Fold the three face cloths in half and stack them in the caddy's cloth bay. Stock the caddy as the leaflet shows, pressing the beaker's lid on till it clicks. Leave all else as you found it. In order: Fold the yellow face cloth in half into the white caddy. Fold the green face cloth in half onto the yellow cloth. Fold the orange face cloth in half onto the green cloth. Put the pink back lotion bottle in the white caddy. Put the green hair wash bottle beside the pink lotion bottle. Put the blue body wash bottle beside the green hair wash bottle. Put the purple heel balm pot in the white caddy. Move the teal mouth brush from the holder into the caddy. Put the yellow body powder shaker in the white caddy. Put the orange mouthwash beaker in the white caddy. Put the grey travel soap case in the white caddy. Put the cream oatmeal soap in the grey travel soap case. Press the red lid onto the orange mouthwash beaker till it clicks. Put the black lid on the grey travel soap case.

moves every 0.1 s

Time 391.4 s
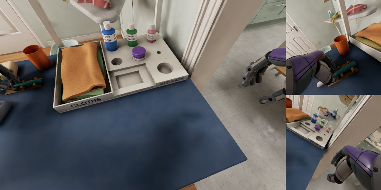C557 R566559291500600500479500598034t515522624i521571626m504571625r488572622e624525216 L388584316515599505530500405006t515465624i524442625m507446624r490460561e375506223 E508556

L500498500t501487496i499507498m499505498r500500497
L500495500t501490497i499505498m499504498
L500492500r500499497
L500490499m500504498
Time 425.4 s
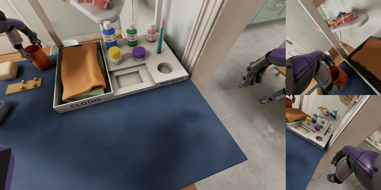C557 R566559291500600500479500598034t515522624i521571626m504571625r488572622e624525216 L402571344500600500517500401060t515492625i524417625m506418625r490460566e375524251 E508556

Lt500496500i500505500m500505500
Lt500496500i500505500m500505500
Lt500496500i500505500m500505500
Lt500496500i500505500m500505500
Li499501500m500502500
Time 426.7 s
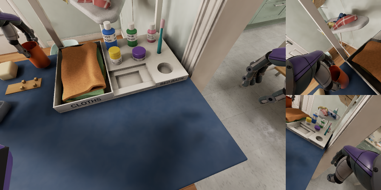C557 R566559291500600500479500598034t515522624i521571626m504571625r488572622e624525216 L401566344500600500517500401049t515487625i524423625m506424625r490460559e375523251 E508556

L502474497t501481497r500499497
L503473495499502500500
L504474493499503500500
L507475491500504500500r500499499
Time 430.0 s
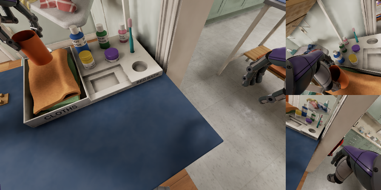C555 R569557295500600500478500598034t515522624i521571626m504571625r488572622e628523220 L427547330500600499469499405049t515487624i524423625m506424625r489457556e378522249 E508556

L543500485500513500500
L545501485500514500500
L545502487500514500500
L544502491500514499500
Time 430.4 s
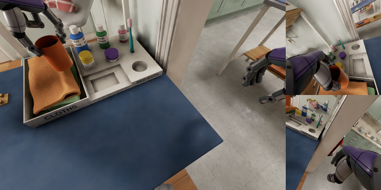C555 R569557295500600500478500598034t515522624i521571626m504571625r488572622e628523220 L445547324499600500451499413049t515487624i524423625m506424625r489457556e379517255 E508556

L543502498500513499500
L543503504500513499500
L544505510500512499500e519478533
L544506514500512499500e522481535
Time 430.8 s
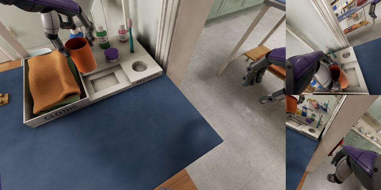C555 R569557295500600500478500598034t515522624i521571626m504571625r488572622e628523220 L463548325499600500436499423049t515487624i524423625m506424625r489457556e385508266 E508556

L543506515500512499500e525483535
L543505515501512499500e528484534
L542505515501512500500e529488533
L540506515500512500500
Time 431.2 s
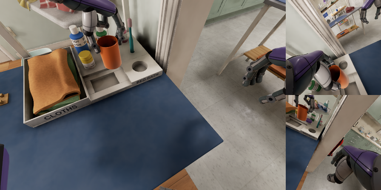C555 R569557295500600500478500598034t515522624i521571626m504571625r488572622e628523220 L481551331499600500423499436049t515487624i524423625m506424625r489457556e396501280 E508556

L536508515500509499500
L532509515500505499500
L527510514499503499500
L523510512499503499500
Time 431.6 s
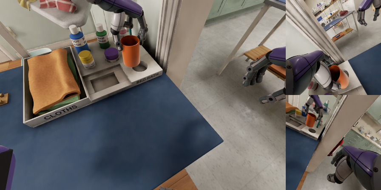C555 R569557295500600500478500598034t515522624i521571626m504571625r488572622e628523220 L495554337500600499417499444049t515487624i524423625m506424625r489457556e408499291 E508556

L516511508
L510511505
L505511503500500500500
L503509502
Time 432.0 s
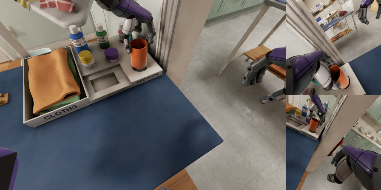C555 R569557295500600500478500598034t515522624i521571626m504571625r488572622e628523220 L500559339500600498416499445049t515487624i524423625m506424625r489457556e413500295 E508556

L501506501
hold
hold
hold
L500501500
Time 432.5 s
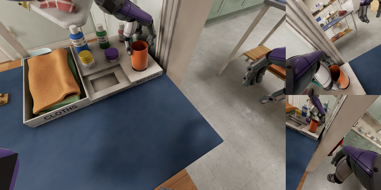C555 R569557295500600500478500598034t515522624i521571626m504571625r488572622e628523220 L500561340500600498416499445049t515487624i524423625m506424625r489457556e413501295 E508556

L500502501
L499504501
L499505501
L500506500
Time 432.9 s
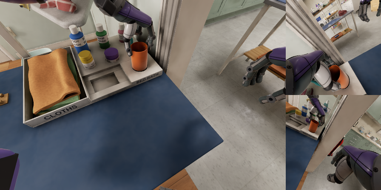C555 R569557295500600500478500598034t515522624i521571626m504571625r488572622e628523220 L500562340500600498416499445049t515487624i524423625m506424625r489457556e413501295 E508556

L500506500
L500505500
L500505500
L500506500
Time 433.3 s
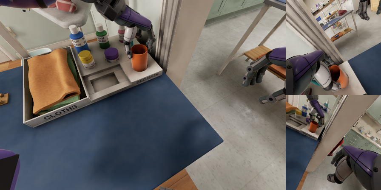C555 R569557295500600500478500598034t515522624i521571626m504571625r488572622e628523220 L500564340500600498416499445049t515487624i524423625m506424625r489457556e413502296 E508556

L500506500
L500506500
L500506500
L500506500
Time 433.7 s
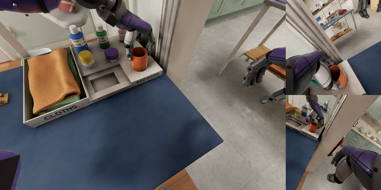C555 R569557295500600500478500598034t515522624i521571626m504571625r488572622e628523220 L500567340500600498416499445049t515487624i524423625m506424625r489457556e414503296 E508556

L500506500e498506501
L500505500
L500500500
hold
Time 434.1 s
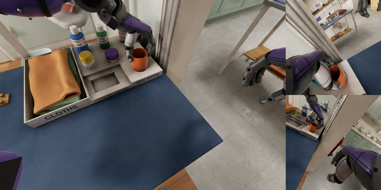C555 R569557295500600500478500598034t515522624i521571626m504571625r488572622e628523220 L500568340500600498416499445049t515487624i524423625m506424625r489457556e413505297 E508556

L500500500
hold
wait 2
Lt500488499i500506499m500506499e500497499
Lt500497500i500501500m500501500
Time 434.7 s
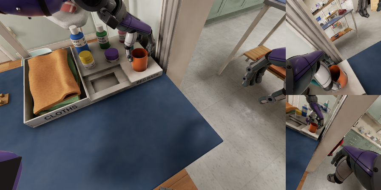C555 R569557295500600500478500598034t515522624i521571626m504571625r488572622e628523220 L500568340500600498416499445049t515487624i524423625m506424625r489457556e413504296 E508556

Lt500501500i500499500m500499500
Lt500501500i500498500m500499500
Lt500502500i500498500m500498500
Lt500502500i500498500m500498500
Lt500506500i500493500m500491500r500501502
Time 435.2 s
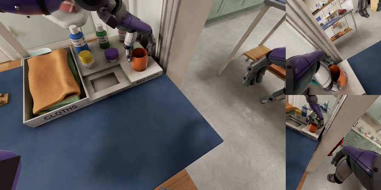C555 R569557295500600500478500598034t515522624i521571626m504571625r488572622e628523220 L500568340500600498416499445056t514491624i524420626m506420626r489457556e413503296 E508556

Li499492500m500491500r501502506
Lt501503500r501503507
Lr500502506
L500498500i500499500r500500504
